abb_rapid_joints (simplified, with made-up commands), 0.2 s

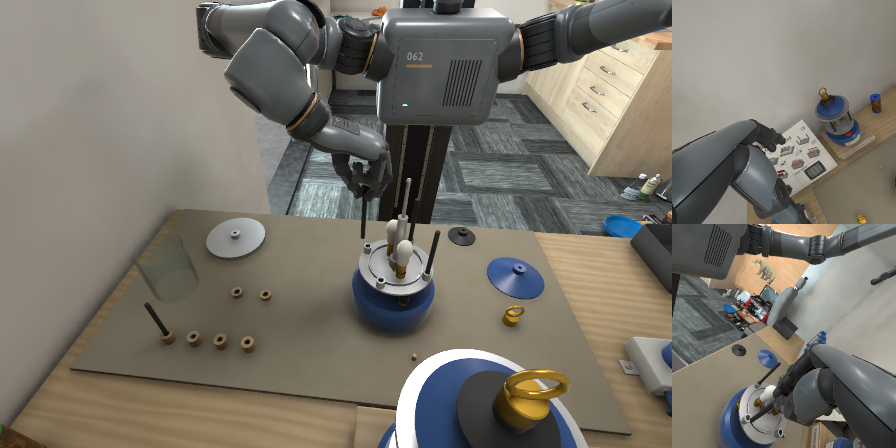R joints 80 81 -63 102 140 -73 -59, 522 -173 257, -1 12 -99, -11 99 12, 0, tips 17 39 123, 24 50 124, 6 55 125, -14 43 56. L joints 108 56 -57 66 -100 97 -148, 610 120 500, -1 0 -100, -100 0 1, 96, tips 17 13 122, 29 -106 123, 6 -107 125, -18 -107 121. Torso joints 651. Base. Camera 952 -176 562, -75 -7 -66, -8 100 -2
T_ROB_R: MoveAbsJ [79.9,81.3,-63.0,102.3,140.3,-73.1,-59.4], v10, fine, tool0;
T_ROB_R: g_MoveTo 0.0;
T_ROB_R: Set_thumb [16.5,39.3,122.9];
T_ROB_R: Set_index [23.7,50.0,124.2];
T_ROB_R: Set_middle [5.6,54.6,124.7];
T_ROB_R: Set_ring [-13.5,42.7,56.4];
T_ROB_L: MoveAbsJ [108.4,56.4,-56.9,65.7,-99.5,96.8,-147.8], v10, fine, tool0;
T_ROB_L: g_MoveTo 96.0;
T_ROB_L: Set_thumb [16.9,12.6,122.0];
T_ROB_L: Set_index [29.1,-106.0,123.5];
T_ROB_L: Set_middle [5.6,-106.9,124.6];
T_ROB_L: Set_ring [-18.0,-107.0,121.0];
Set_torso [651.5];
Set_base [0.0,0.0,0.0];

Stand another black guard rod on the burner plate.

T_ROB_R: MoveAbsJ [79.7,80.5,-62.1,103.2,140.2,-73.4,-59.1], v80, fine, tool0;
T_ROB_R: Set_thumb [16.6,45.2,121.0];
T_ROB_R: Set_index [23.7,48.8,123.8];
T_ROB_R: Set_middle [5.6,49.4,121.9];
T_ROB_R: Set_ring [-13.4,42.3,56.7];
T_ROB_L: MoveAbsJ [108.4,56.4,-56.9,65.8,-99.5,96.8,-147.7], v10, fine, tool0;
